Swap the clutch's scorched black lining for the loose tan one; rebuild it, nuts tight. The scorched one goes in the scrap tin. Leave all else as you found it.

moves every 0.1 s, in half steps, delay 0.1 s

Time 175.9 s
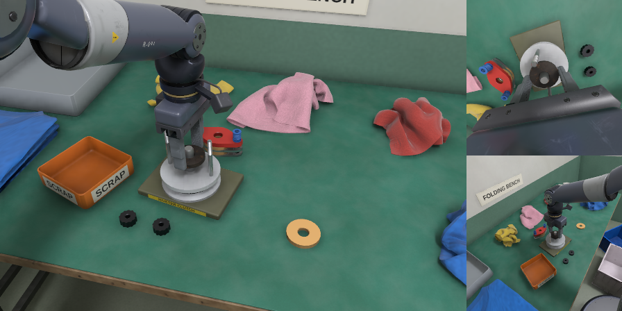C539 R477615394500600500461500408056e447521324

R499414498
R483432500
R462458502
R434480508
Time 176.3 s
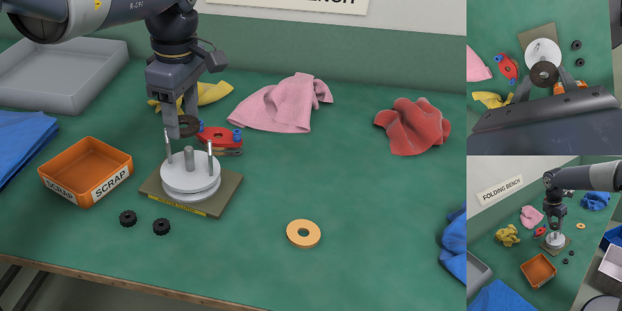C539 R473601394500600500461500408056e443518320

R409492511
R397498510
R392500511
R392504511
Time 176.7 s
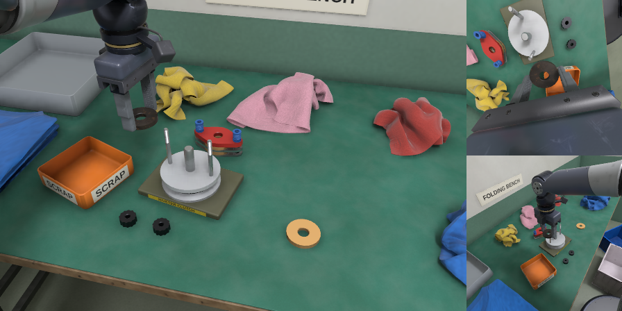C539 R452600396500600499461500408056e435516318

R392512511
R404532510
R417556508501500502500
R443576506
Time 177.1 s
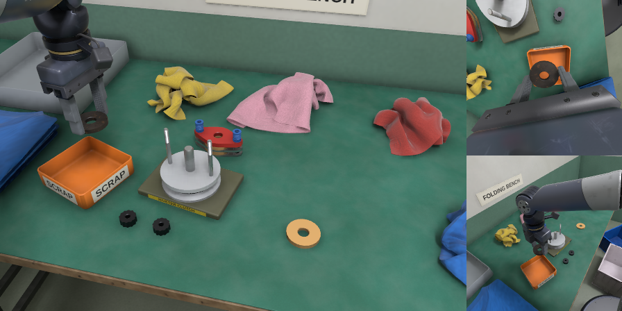C539 R431607398500600499461500408056e427517321

R465582503
R486566500
R496542498
R500518497
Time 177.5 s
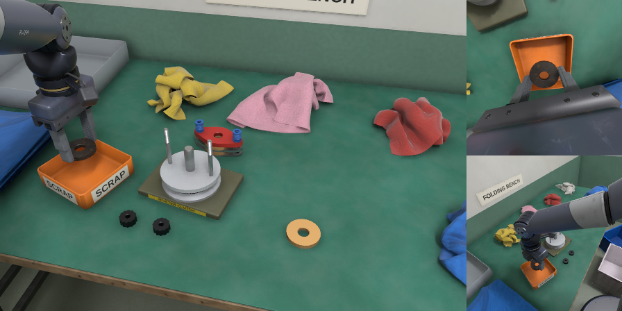C539 R426622399500600500461500408056e426520327

hold
hold
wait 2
R502512499
R502528499
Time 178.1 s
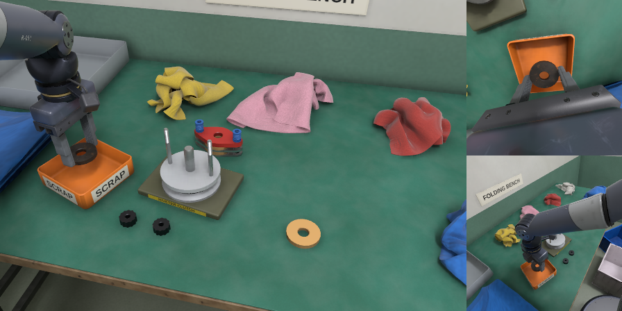C539 R426623399500600500461500408056e426521327

R500546497
R500554497
R499550498
R500534500
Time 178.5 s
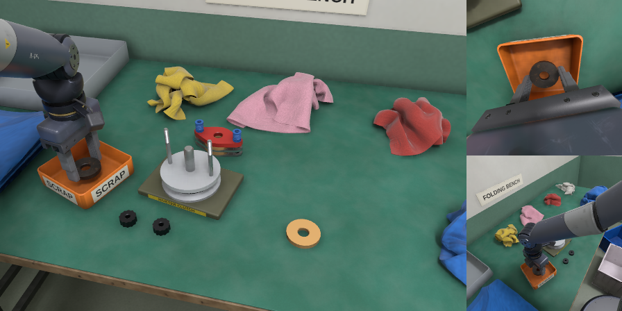C539 R426634399500600500461499408056e426524332

R502516499
hold
R500498497
hold
hold
